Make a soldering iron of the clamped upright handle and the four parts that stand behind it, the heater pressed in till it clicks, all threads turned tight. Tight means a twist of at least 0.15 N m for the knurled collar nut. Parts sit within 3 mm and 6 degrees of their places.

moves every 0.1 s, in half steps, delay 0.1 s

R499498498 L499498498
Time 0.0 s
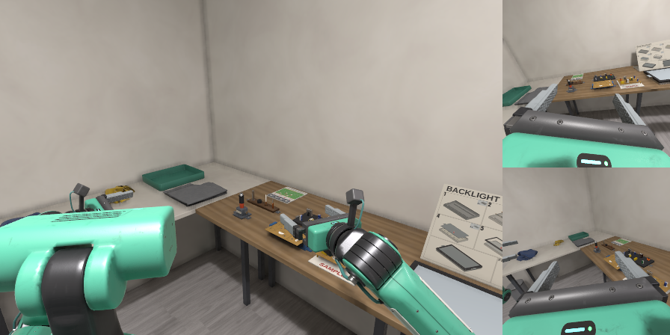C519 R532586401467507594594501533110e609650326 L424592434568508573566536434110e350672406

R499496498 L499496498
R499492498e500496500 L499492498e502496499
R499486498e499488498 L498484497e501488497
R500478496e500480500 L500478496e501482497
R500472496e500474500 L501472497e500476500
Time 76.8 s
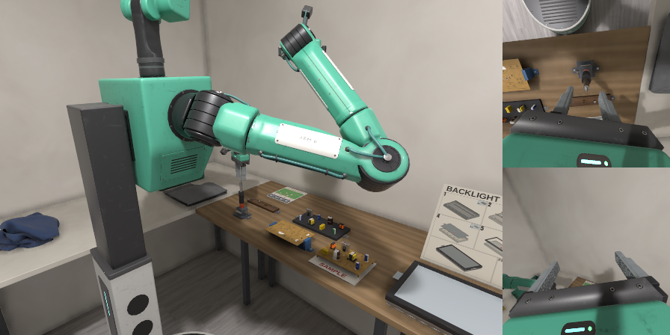C519 R548493501525507597597501475110e570556394 L489625582500600500454500589050e404554614

L497432499
L497454499
L497476499
hold
hold
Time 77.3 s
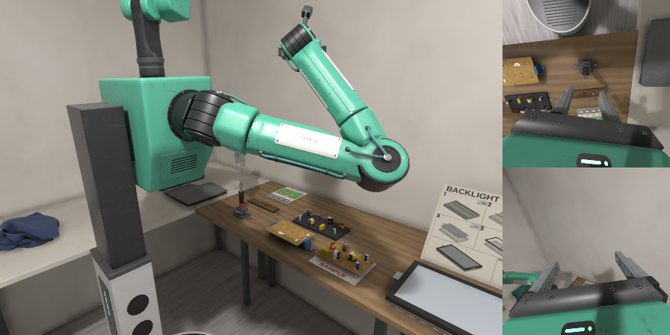C519 R548493501525507597597501475110e570556394 L489609582500600500454500589050e404548615

hold
hold
hold
hold
hold
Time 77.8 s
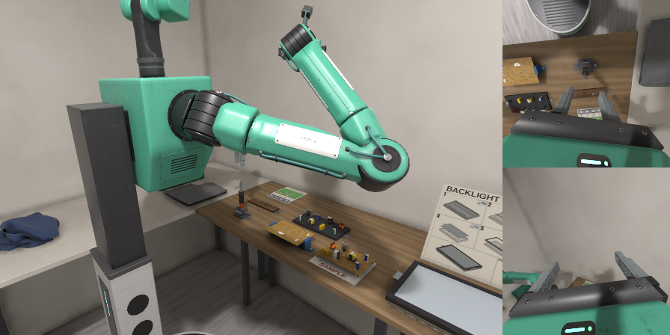C519 R548493501525507597597501475110e570556394 L489609582500600499454500589050e404548615

hold
hold
hold
hold
hold
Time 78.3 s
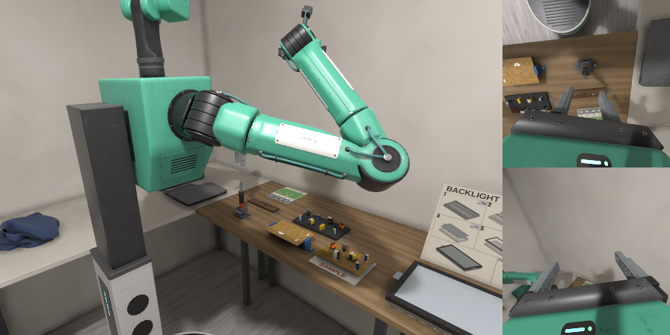C519 R548493501525507597597501475110e570556394 L489610582500600499454500589050e404548615

done
